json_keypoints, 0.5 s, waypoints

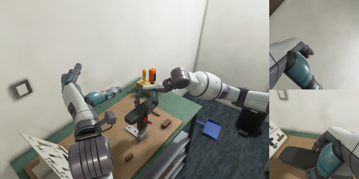R 688 -251 263, 17 50 -85, 96 -28 2, 60, tips 23 17 153, 31 96 155, 6 99 154. L 699 66 636, 14 -98 -11, -93 -9 -35, 119, tips 21 13 152, 30 -130 154, 6 -130 154. Camera 367 444 968, 37 -70 -61, -89 -45 -3
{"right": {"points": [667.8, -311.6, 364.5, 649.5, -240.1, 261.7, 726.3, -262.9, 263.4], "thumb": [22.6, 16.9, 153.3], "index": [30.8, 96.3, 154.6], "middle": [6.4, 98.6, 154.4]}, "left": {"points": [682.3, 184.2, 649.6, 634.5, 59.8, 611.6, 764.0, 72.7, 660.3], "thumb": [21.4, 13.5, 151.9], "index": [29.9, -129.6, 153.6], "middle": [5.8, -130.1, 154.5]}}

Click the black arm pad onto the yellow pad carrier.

{"right": {"points": [669.3, -310.8, 348.2, 657.3, -241.8, 245.4, 719.8, -260.4, 246.4], "thumb": [24.5, 55.5, 144.3], "index": [29.1, 71.9, 149.6], "middle": [5.8, 84.4, 151.2]}, "left": {"points": [684.0, 183.7, 649.1, 636.1, 59.3, 611.2, 765.7, 72.2, 659.7]}}
